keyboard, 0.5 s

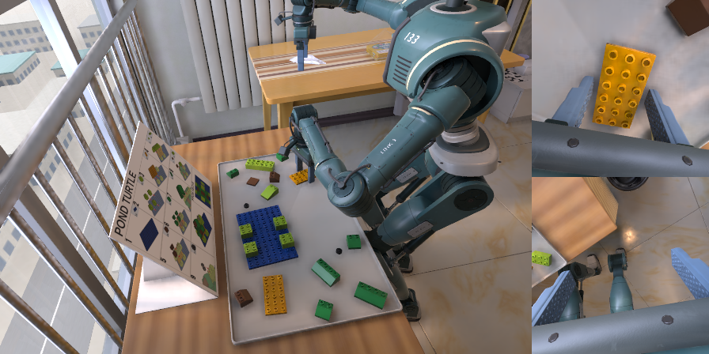R 96 445 1167, 0 100 0, 20 0 98, 110. L 71 684 825, 1 100 1, -46 0 89, 59. Base. Camera 700, -5 64 77, 100 8 0

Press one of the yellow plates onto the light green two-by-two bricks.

L> x22
